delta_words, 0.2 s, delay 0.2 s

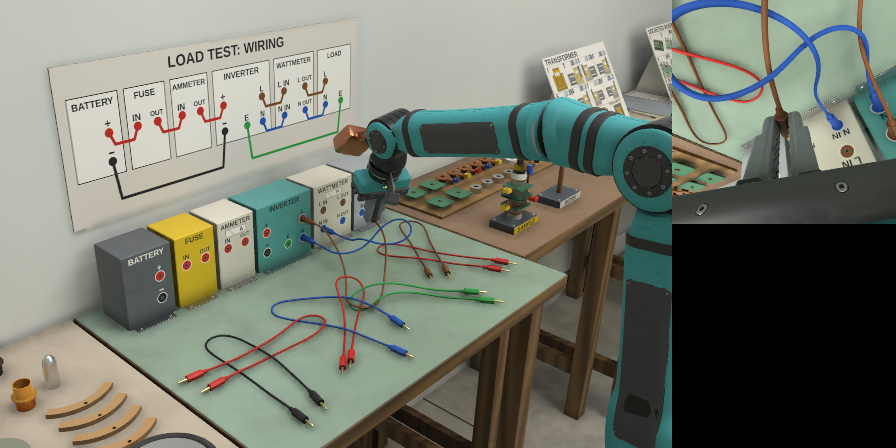R 80 631 1431, -14 92 37, -93 1 -38, 11. Camera 742, 0 42 91, 100 0 0

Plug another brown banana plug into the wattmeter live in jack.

R left 70 down 12 away 40 tipnear 1 ccw 24 tipright 1 close 11
